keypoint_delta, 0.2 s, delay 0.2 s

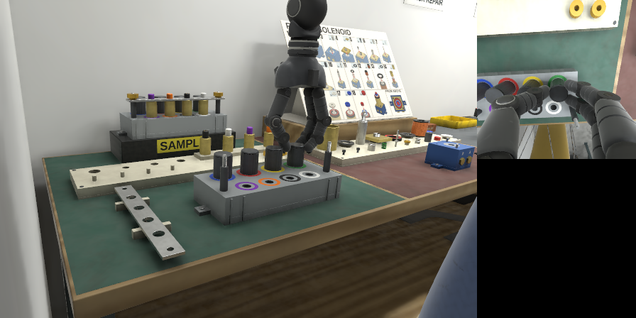R 127 168 711, 0 100 0, 91 0 42, 25, tips 0 -23 176, 15 23 178, -15 27 178. Base. Camera 268, 1 28 96, 100 -4 0

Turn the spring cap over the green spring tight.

R500499501513501528487501470t500518492i500484495m500486496 B500500500
